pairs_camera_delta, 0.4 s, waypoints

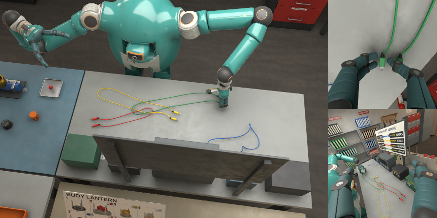R -441 -242 1267, 82 57 -12, -58 80 -14, 126, tips 0 -75 146, 12 74 147, -12 74 147. L 303 -41 1633, 10 49 87, -11 -86 50, 21, tips 0 20 145, 12 -18 147, -12 -18 146. Base. Camera 1469, -1 -44 -90

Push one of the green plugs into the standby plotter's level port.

L: position x=+0 y=+1 z=+3 grip=-1 thumb thumb_x=+0 thumb_y=+0 thumb_z=+0 index index_x=+0 index_y=+0 index_z=+0 middle middle_x=+0 middle_y=+0 middle_z=+0
